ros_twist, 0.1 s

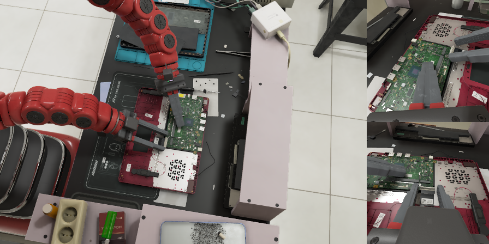R 642 55 26, 82 0 -57, 0 -100 0, 36. L 685 120 24, 36 -73 -58, -90 -44 0, 0. Camera 771 -306 1047, -7 39 -92, 99 16 -1

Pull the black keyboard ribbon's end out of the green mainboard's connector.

right_twist: {linear: {x: 0.000, y: 0.002, z: -0.006}, angular: {x: 0.00, y: 0.00, z: 0.00}}
right_gripper: {position: 0.036}
left_twist: {linear: {x: 0.000, y: 0.000, z: 0.000}, angular: {x: 0.00, y: 0.00, z: 0.00}}
left_gripper: {position: 0.000}
